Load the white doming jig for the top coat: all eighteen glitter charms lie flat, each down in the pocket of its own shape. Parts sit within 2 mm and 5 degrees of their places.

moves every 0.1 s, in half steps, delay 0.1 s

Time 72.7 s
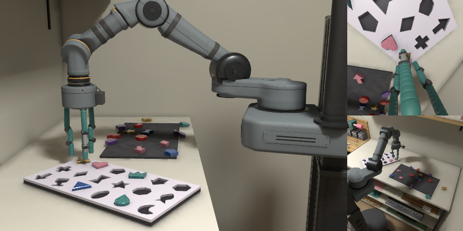C512 R434580510499600500443500418053e487479517

R521474596500532500500
R522486607498532498500
R522494609498530498500
R522502607500530498500
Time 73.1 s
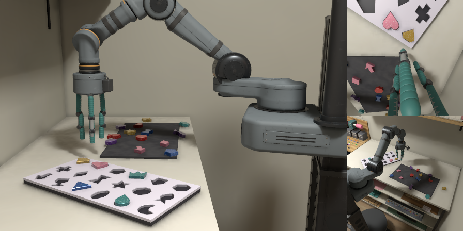C512 R438574529499600500426499433053e492474529

R522506607502530498500
R521510603500530500500
R519514596500530500500
R516514579500526500500
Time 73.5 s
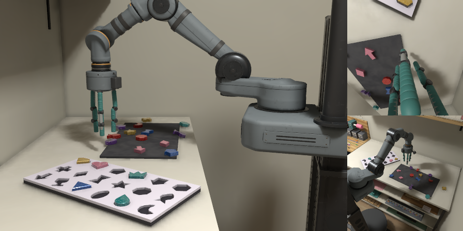C512 R443575552500600500413499451053e495474542

R513514556502522500500
R506518528
R502524509502504498500
hold
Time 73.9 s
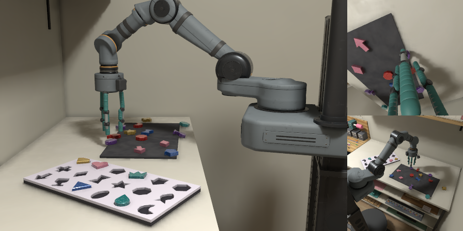C512 R446578565499600500406499466053e496476550

R498504500500500500500
R500500500
hold
R498504500
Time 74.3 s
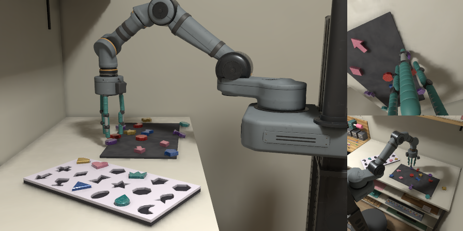C512 R446580565500600500406500466053e495477550

R498516500
R498528500
R498528500
R498520500500500500480
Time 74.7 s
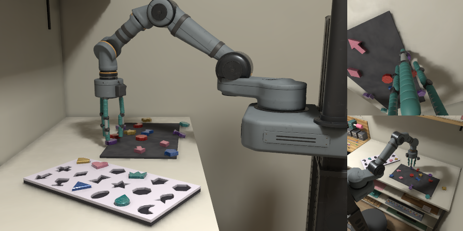C512 R446583565500600500406500466053e494479550

R500510500
R500504500
hold
hold
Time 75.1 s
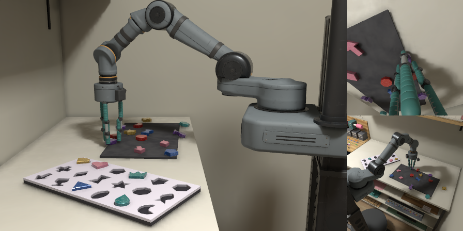C512 R445586565500600500406500466038e493480551

R500486500500500500490
R501470496500500500490
R503460476500498500490
R508460451500498500500
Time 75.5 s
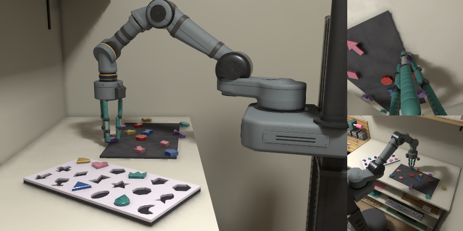C512 R445583565500600500406500466037e494479550

R511466420500498500500
R512474402500496500500
R512482394500496498500
R512488392
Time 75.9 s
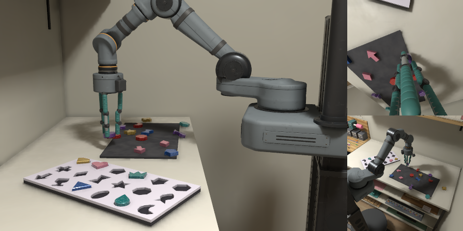C512 R447576549499600500407499464037e498471541

R514492393498498498500
R514496393498496500500
R514496395500496500500
R512498392
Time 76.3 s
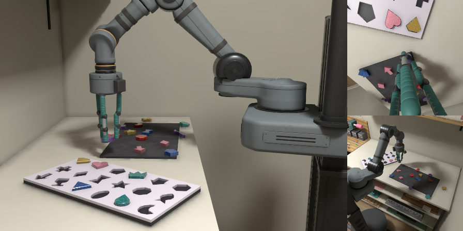C512 R450574526500600500407500462037e499467527

R512500392500496498500e502500443
R512500392
R514502395498496500500
R514502395
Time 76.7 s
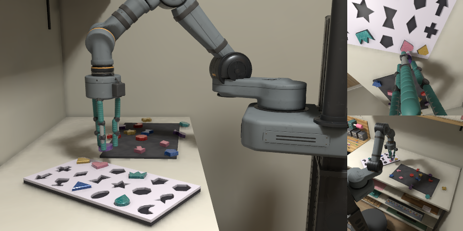C512 R453574502500600501408501460037e500466514

R512504392498496500500
R512504392
R512506392500498500500
R512506394500496500500
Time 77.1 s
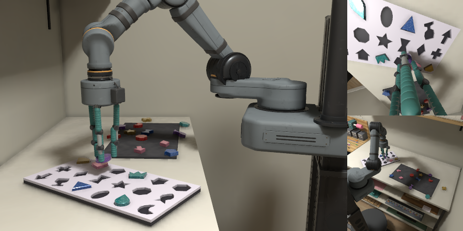C512 R455574479500600500409500458037e500467500

R511508398
R512508406498496502500
R508508422
R508510442
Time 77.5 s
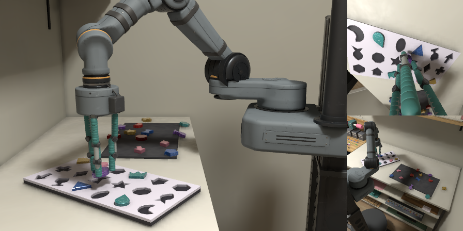C512 R458576457500600500410500456037e499471486

R503514468
R500520490
R500518502
R500512502
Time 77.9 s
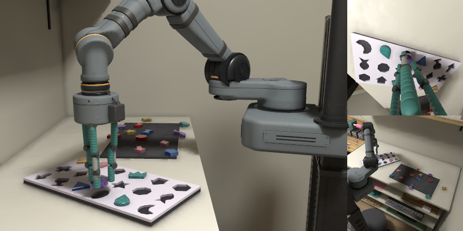C512 R459579449500600500411500455037e499473480

hold
hold
R500500500
hold
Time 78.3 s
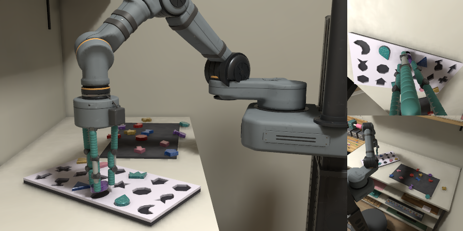C512 R459581449500600500411500455037e498474480

R500502500500498500500
R500508500
R500514498500498502500
R500516498500498502500
R500516500
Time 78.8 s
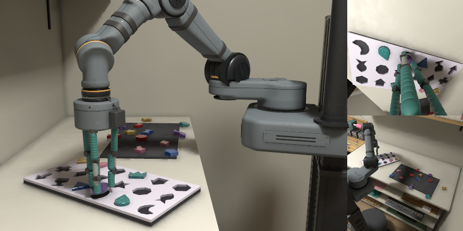C512 R459582449499600499411499454037e498475479

R500514502
R500510500
hold
hold
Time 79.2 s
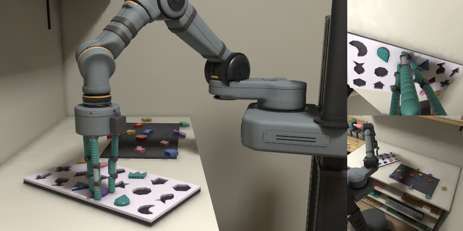C512 R459585449499600499411499454037e497476479

R500500500
hold
R500500500500500500510
R500500500500500500508
hold
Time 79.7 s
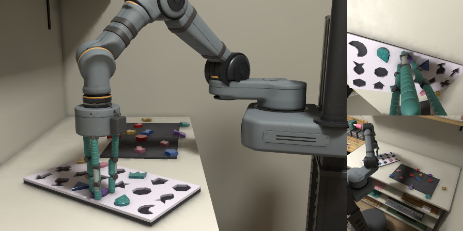C512 R459585449499600499411499454040e497476479

hold
hold
hold
hold
